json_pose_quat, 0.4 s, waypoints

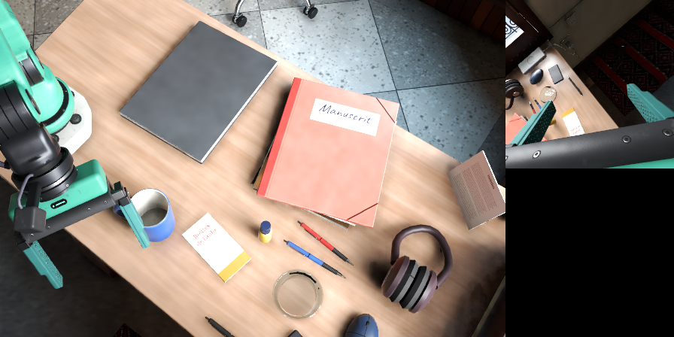R 427 -172 1057, 54 -22 -82, -47 -88 -8, 110. Camera 696 -205 1724, -25 35 -90, 80 60 1
{"arm": {"position": [0.427, -0.172, 1.057], "rotation": [0.038, 0.922, -0.242, 0.301], "gripper": 0.110}}

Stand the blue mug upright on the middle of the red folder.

{"arm": {"position": [0.357, -0.087, 0.917], "rotation": [0.011, 0.954, -0.183, 0.236]}}
